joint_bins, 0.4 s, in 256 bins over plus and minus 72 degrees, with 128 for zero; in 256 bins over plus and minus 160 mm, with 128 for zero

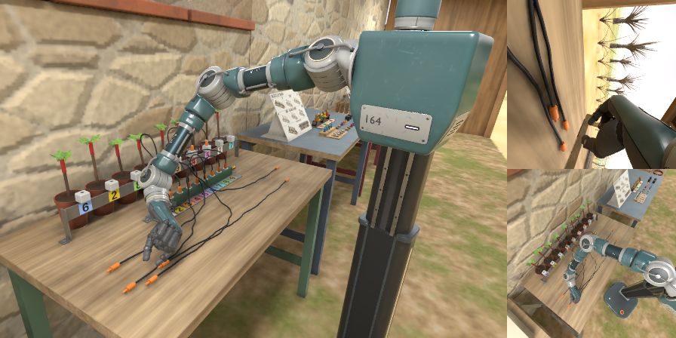R joints 37 74 -88 73 0 53 -18, 434 -361 65, 74 29 -60, -34 94 3, 10, tips 15 29 124, 15 65 125, 6 44 74, -10 40 66, -22 39 60. Torso joints 830. Base. Camera 728 226 558, -68 -63 -37, -69 72 6

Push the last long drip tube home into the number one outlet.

124 120 124 120 142 124 118 29 128 128 128 128 128 128 128 128 128 128 128 128 128 128 128 128 128 128 128
